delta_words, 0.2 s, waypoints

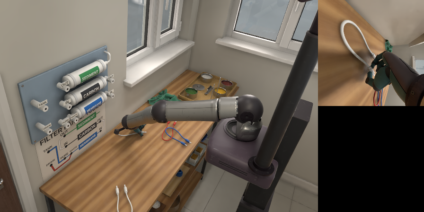R -3 1097 1290, 55 83 10, -19 1 98, 3, tips 19 33 107, 19 57 108, 6 44 64, -10 41 58, -21 41 52. Camera 1108, 5 57 82, 100 -9 0

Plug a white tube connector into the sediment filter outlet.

R left 2 up 44 near 5 tipnear 1 ccw 3 tipright 1 close 3t500510495i502488494m500501498r500500499l500500498
